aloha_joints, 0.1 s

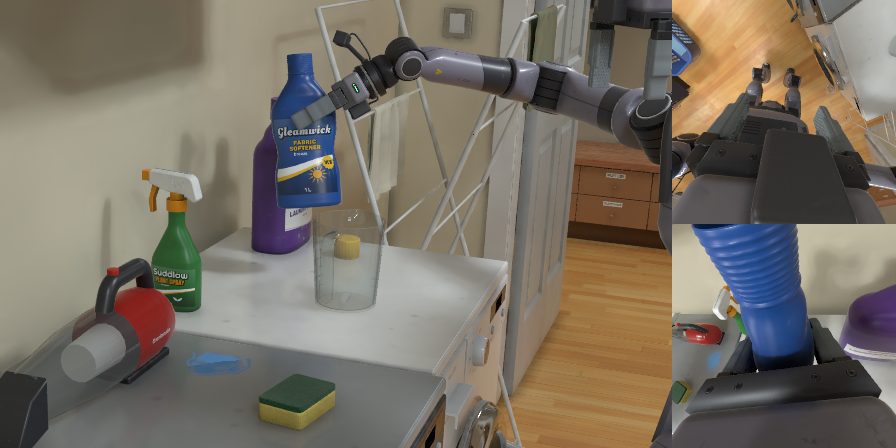R joints 50 95 -41 88 -105 44 32, 493 -661 280, 79 -30 -53, -44 -88 -16, 68. L joints 151 -2 -112 67 -26 99 -118, 341 -24 430, 0 0 -100, 0 -100 0, 94. Torso joints 390. Camera 1307 1073 610, -44 -86 -26, -89 45 4
[2.640, -0.042, -1.949, 1.164, -0.452, 1.725, -2.065, 1.00, 0.877, 1.666, -0.712, 1.529, -1.830, 0.771, 0.561, 0.72, 0.390]

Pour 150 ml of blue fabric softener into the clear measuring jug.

[2.642, -0.039, -1.949, 1.169, -0.452, 1.722, -2.064, 1.00, 0.927, 1.691, -0.655, 1.547, -1.619, 0.846, 0.412, 0.61, 0.391]
